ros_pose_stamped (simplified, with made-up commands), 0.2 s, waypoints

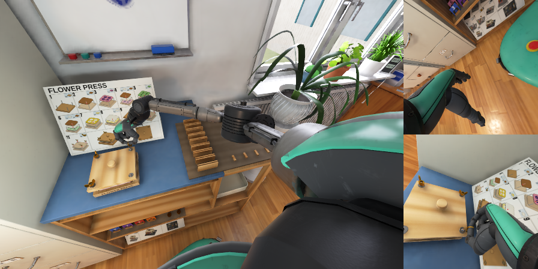R 596 -14 883, -8 6 -99, 64 77 -1, 0, tips 18 38 105, 19 52 107, 7 44 67, -9 40 59, -21 40 54. L 50 374 457, -34 19 -92, -94 -2 34, 96, tips 15 12 123, 21 -106 124, 4 -106 125, -13 -107 122, -28 -104 102. Base. Head -33 43. Camera 97 -45 1367, 57 -40 -72, -54 -84 3
right_pose: {position: {x: 0.5958, y: -0.0140, z: 0.8825}, orientation: {x: -0.341, y: -0.939, z: -0.014, w: 0.049}}
right_gripper: {position: 0.0000}
right_thumb: {thumb_x: 0.0176, thumb_y: 0.0379, thumb_z: 0.1054}
right_index: {index_x: 0.0192, index_y: 0.0519, index_z: 0.1072}
right_middle: {middle_x: 0.0065, middle_y: 0.0437, middle_z: 0.0667}
right_ring: {ring_x: -0.0095, ring_y: 0.0399, ring_z: 0.0589}
right_little: {little_x: -0.0214, little_y: 0.0403, little_z: 0.0536}
left_pose: {position: {x: 0.0501, y: 0.3744, z: 0.4566}, orientation: {x: 0.687, y: -0.699, z: -0.191, w: 0.056}}
left_gripper: {position: 0.0960}
left_thumb: {thumb_x: 0.0150, thumb_y: 0.0120, thumb_z: 0.1231}
left_index: {index_x: 0.0211, index_y: -0.1057, index_z: 0.1242}
left_middle: {middle_x: 0.0040, middle_y: -0.1062, middle_z: 0.1253}
left_ring: {ring_x: -0.0125, ring_y: -0.1069, ring_z: 0.1215}
left_little: {little_x: -0.0282, little_y: -0.1044, little_z: 0.1022}
base: {forward: 0.0000, left: 0.0000, turn_left: 0.000}
head: {pan: -0.571, tilt: 0.746}

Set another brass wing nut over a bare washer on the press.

right_pose: {position: {x: 0.5959, y: -0.0140, z: 0.8948}, orientation: {x: -0.341, y: -0.939, z: -0.014, w: 0.049}}
right_gripper: {position: 0.0001}
right_thumb: {thumb_x: 0.0186, thumb_y: 0.0450, thumb_z: 0.1023}
right_index: {index_x: 0.0204, index_y: 0.0452, index_z: 0.1037}
right_middle: {middle_x: 0.0065, middle_y: 0.0437, middle_z: 0.0641}
right_ring: {ring_x: -0.0095, ring_y: 0.0409, ring_z: 0.0573}
right_little: {little_x: -0.0212, little_y: 0.0408, little_z: 0.0526}
left_pose: {position: {x: 0.0500, y: 0.3744, z: 0.4567}, orientation: {x: 0.687, y: -0.699, z: -0.191, w: 0.056}}
base: {forward: 0.0000, left: -0.0001, turn_left: 0.000}
